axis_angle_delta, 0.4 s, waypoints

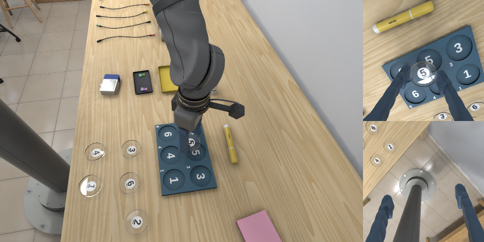R 416 0 280, 0 0 -100, 40 -92 0, 124. L 563 440 48, 1 0 -100, 40 -92 0, 54. Camera 763 230 542, -43 38 -82, 65 76 1

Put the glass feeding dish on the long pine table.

right position: 0.0 0.0 0.0; rotation: -0.79 -0.61 -0.05 0.1
left position: -11.9 -0.3 0.7; rotation: -0.60 0.79 -0.14 0.3; gripper: 5.0
